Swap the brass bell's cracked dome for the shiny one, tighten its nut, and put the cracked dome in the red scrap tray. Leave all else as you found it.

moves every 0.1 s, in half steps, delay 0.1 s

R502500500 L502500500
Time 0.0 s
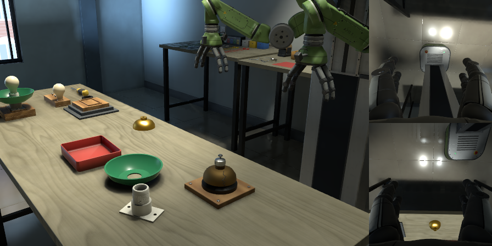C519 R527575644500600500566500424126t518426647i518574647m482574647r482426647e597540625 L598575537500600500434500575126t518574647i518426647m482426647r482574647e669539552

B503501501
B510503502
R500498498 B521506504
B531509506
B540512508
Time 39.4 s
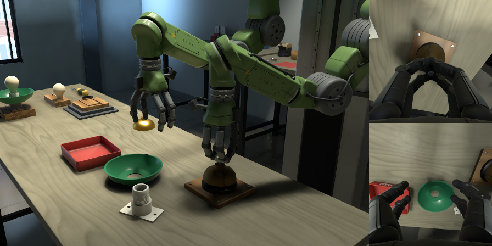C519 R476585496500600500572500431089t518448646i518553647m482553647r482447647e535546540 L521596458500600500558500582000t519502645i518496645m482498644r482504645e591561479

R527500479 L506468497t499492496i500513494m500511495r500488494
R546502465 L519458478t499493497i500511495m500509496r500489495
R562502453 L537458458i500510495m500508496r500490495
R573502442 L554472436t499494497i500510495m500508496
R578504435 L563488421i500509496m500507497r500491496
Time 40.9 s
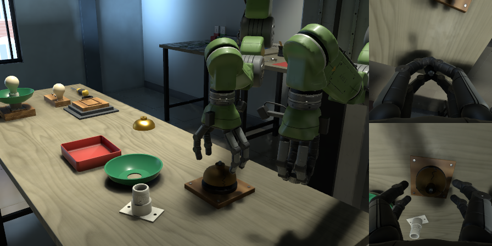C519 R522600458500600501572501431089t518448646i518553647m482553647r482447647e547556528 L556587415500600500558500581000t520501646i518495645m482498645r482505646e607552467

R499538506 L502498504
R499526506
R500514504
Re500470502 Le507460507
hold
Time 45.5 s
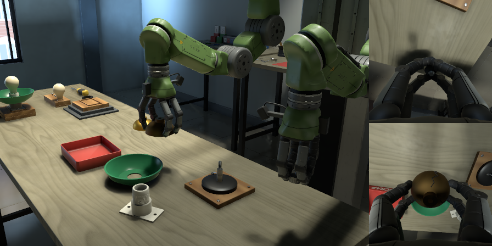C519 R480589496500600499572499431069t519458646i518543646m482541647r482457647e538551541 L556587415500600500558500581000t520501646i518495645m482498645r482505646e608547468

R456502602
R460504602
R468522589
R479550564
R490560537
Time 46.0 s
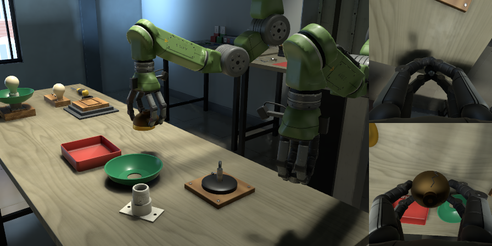C519 R469593521500600499572499431069t519458646i518543646m482541647r482457647e537551549 L556587416500600500558500581000t520501646i518495645m482498644r482505646e608547468

R496550516
R500530502
R502512498
R504500500
hold
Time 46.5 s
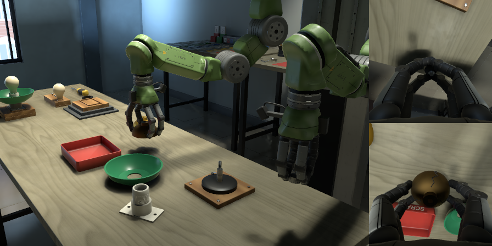C519 R467603524500600500572500431069t519458646i518543646m482541647r482457647e538557551 L555587415500600500558500581000t520501646i518495645m482498644r482505646e608547468

hold
hold
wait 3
R502498498
hold
hold
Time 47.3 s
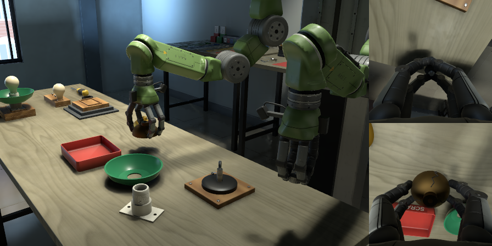C519 R467603524500600500572500431069t519458646i518543646m482541647r482457647e538557551 L555587415500600500558500581000t520501646i518495645m482498644r482505646e608547468

hold
R504510502
R504524502
R504536502
R502544502
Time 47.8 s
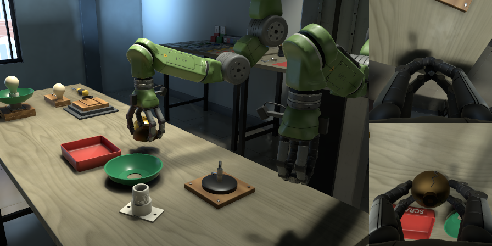C519 R468608524500600500572500431069t519458646i518543646m482541647r482457647e539559551 L556587416500600500558500581000t520501646i518495645m482498644r482505646e608547468

R502542500500500500500
R502532500
R502522500
R502516502
R502508502
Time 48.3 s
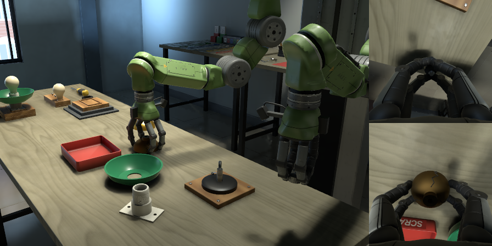C519 R467616524500600500572500431069t519458646i518543646m482541647r482457647e540561551 L555587415500600500558500581000t520501646i518495645m482498644r482505646e608547468

R504502500
hold
Ri501479497m501479497r501521497
Rt499511499i501484498m501484498r501516498
R502500500500504500500t500504500i500494500m500495500r500506500
R502500502500506500500t500499500i500501500m500501500r500499500
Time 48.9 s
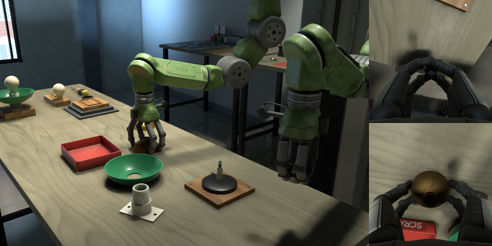C519 R468616524500600500572500431070t519458646i518544646m482541646r482457647e540561551 L555587416500600500558500581000t520501646i518495645m482498644r482505646e608547468

R502500502500506500500t500499500i500501500m500501500r500499500
R502498500502506500500t500498500i500502500m500502500r500498500
R502486500t500498500i500502500m500502500r500498500
R500466500500502500500t500494500i500505500m500507500r500495500
R502442504t500492500i500507500m500509500r500493500
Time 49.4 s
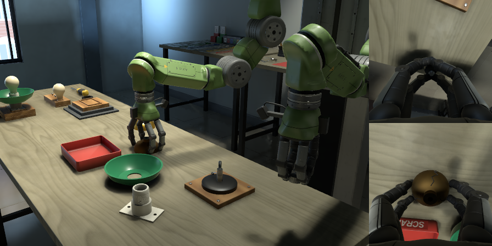C519 R468613524500600501569500427077t519454646i518547647m482545647r482453647e540561551 L555587415500600500558500581000t520501646i518495645m482498644r482505646e608547468

R501426512m500507500
R495432540i500503500r500497500
R490446571
R485470593500498498500t499500500
R484490601500496498500
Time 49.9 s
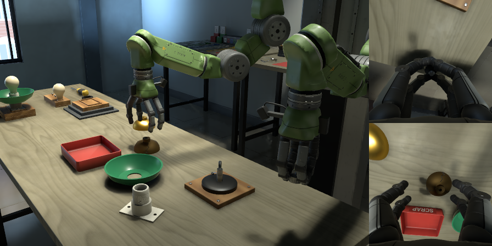C519 R466599535500600500569500427089t519447646i518552647m482552647r482448647e539556553 L556587415500600500558500581000t520501646i518495645m482498644r482505646e608547468

R484500603502496500500
R486500603502496500500
R486498603502496500500
R486498601502496500500
R487502593
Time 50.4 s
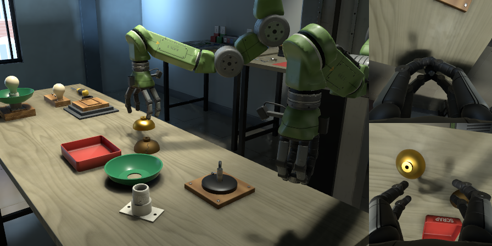C519 R461599562501600500571499430089t518448647i518552647m482552647r482448647e536554559 L555587416500600500558500581000t520501646i518495645m482499644r482505646e608547468

R489508581
R492514553
R497520530
R501512510
hold
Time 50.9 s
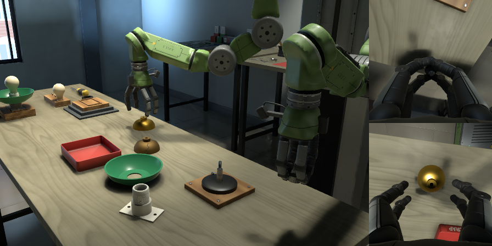C519 R458603578501600500572499430089t518448647i518552647m482552647r482448647e532554563 L555587416500600500558500581000t520501646i518495645m482499644r482505646e608547468

R502498498500498502500
R502498500
hold
R504500500
R506510501
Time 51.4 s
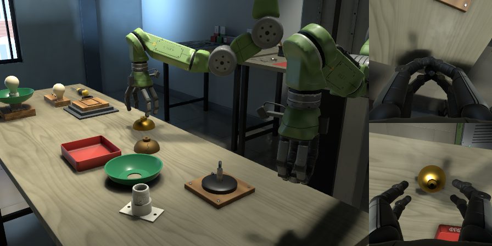C519 R458603578500600500572500431089t518448647i518552647m482552647r482448647e533554563 L555587416500600500558500581000t520501646i518495645m482499644r482505646e608547468

R508522499
R510536499
R508546501
R506542503
R502532500 L502498500
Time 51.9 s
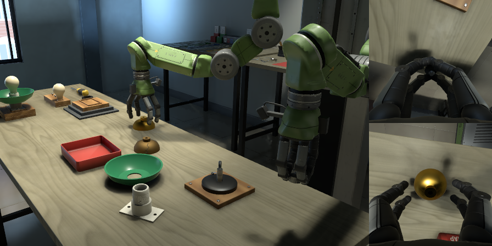C519 R460612578500600500572500431089t518448647i518552647m482552647r482448647e535558563 L555587416500600500558500581000t520501646i518495645m482499644r482505646e608547468

R502524500
R502518500
R502508500
hold
hold
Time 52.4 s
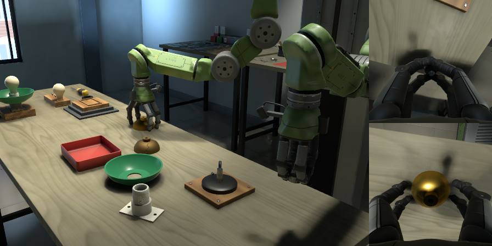C519 R460617578500600500572500431089t518448647i518552647m482552647r482448647e535559563 L555587416500600500558500581000t520501646i518495645m482499644r482505646e608547468

Rt500505500i500495500m500495500r500505500
hold
Ri500495500m500495500r500505500
Rt500502500i500495500m500495500r500505500
Ri500495500m500495500r500505500
Rt500502500i500495500m500495500r500505500
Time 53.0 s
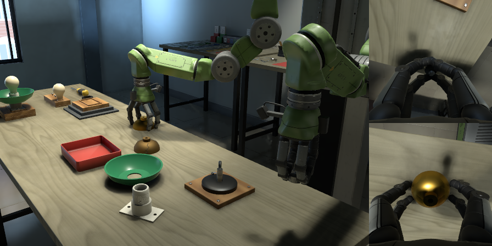C519 R460616578500600500572500431078t518453646i518546647m482546646r482454647e535559563 L555587416500600500558500581000t520501646i518495645m482499644r482505646e608547468

Rt500503500i500495500m500495500r500505500
Rt500503500i500495500m500495500r500505500
Rt500504500i500499500m500500501r500501500
Rt500503500i500495500m500495500r500506500
Rt500508500i500486499m500486499r500514499
Rt500514499i500478497m500477497r500522497
R502490500i500478497r500522497
R502476500
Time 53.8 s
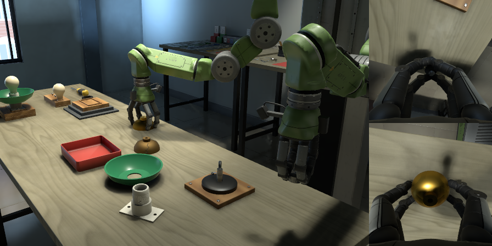C519 R460616578500600500572500431070t518456647i518542647m482542647r482457647e535559563 L555587416500600500558500581000t520501646i518495645m482499644r482505646e608547468

R502452500
R502426500
R503408494
R500400484
R497416459
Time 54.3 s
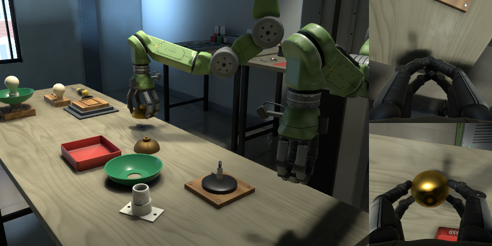C519 R460600577500600500572500431069t518456647i518541647m482541647r482458647e534553563 L555587416500600500558500581000t520501646i518495645m482499644r482505646e608547468

R492444427
R491472404
R494488395
R500496393
R506498394
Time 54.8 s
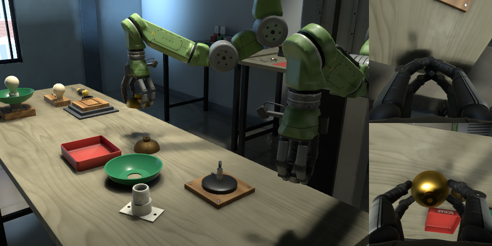C519 R458589555500600501572500431069t518456647i518541647m482541647r482458647e531550556 L555587415500600500558500581000t520501646i518495645m482499644r482505646e608547468

R512498395
R516498395e503492472 Le498502498
R522498396e501492472
R528498399e503500470
R534498399e505504470
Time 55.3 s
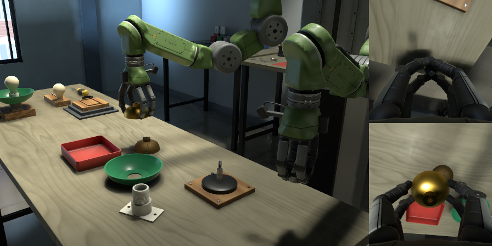C519 R462590527500600501572501431069t518456647i518541647m482541647r482458647e532549549 L555587416500600500558500581000t520501646i518495645m482499644r482505646e608548468

R540498400e507502471
R545498405e509502471
R551498407e509498473
R555498410e511496473
R560498412e513500473
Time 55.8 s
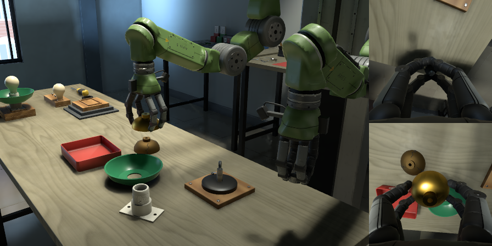C519 R472590503500600501572501431069t518456647i518541647m482541647r482458647e534549542 L555587415500600500558500581000t520501646i518495645m482499644r482505646e608548468

R566498415e517502474
R570498419498502500500
R573498424
R579498429e519500476
R584498435e522498480
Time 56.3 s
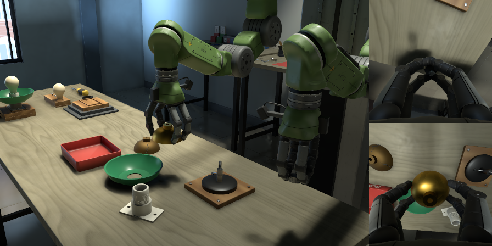C519 R490590480500600501572501430069t518456647i518541647m482541647r482458647e539550535 L556587415500600500558500581000t520501646i518495645m482499644r482505646e608548468

R587498440e523500478
R589502444e523504478
R589504444
R576518450
R556540464
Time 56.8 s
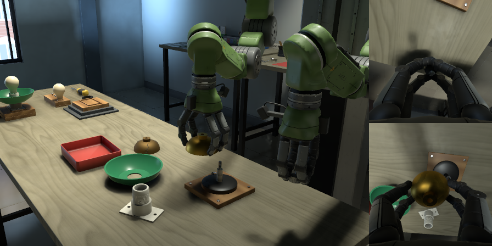C519 R515591462499600501572501430069t518456647i518541647m482541647r482458647e546551529 L556587415500600500558500581000t520501646i518495645m482499644r482505646e608548468

R535548480
R515542494
R504526500
hold
hold
